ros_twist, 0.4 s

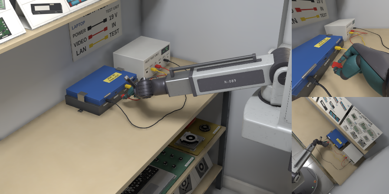R 722 106 69, 71 9 -70, 13 -99 1, 2, tips 18 29 122, 16 59 122, 7 33 70, -8 29 64, -17 31 57. Base. Camera -300 1497 1074, 47 -72 -51, -84 -54 -2

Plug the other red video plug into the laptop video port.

twist: {linear: {x: 0.034, y: -0.016, z: 0.002}, angular: {x: 0.00, y: 0.01, z: -0.57}}
gripper: {position: 0.000}
thumb: {thumb_x: -0.005, thumb_y: -0.031, thumb_z: 0.016}
index: {index_x: -0.006, index_y: 0.034, index_z: 0.017}
middle: {middle_x: 0.000, middle_y: 0.000, middle_z: 0.000}
ring: {ring_x: 0.000, ring_y: 0.000, ring_z: 0.000}
little: {little_x: 0.000, little_y: 0.000, little_z: 0.000}
cmd_vel: {linear: {x: 0.000, y: 0.000}, angular: {z: 0.000}}
